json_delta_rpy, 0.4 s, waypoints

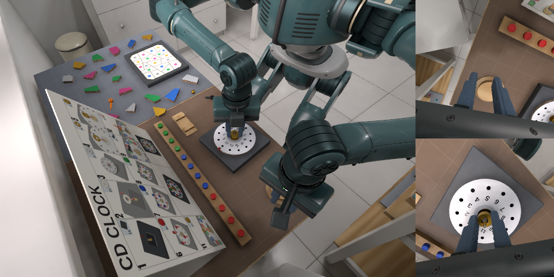R 411 73 814, 0 0 -100, -71 71 0, 21. L 509 289 857, 1 0 -100, 1 -100 0, 25. Base. Camera 719 321 1332, -38 -45 -81, -71 70 -6

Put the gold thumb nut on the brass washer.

{"right": {"position": {"x": 0.0, "y": 0.0, "z": -1.0}, "rotation": {"roll": 0.0, "pitch": 0.0, "yaw": -34.7}, "grip": 0.11}, "left": {"position": {"x": 0.2, "y": 0.0, "z": -0.2}}}
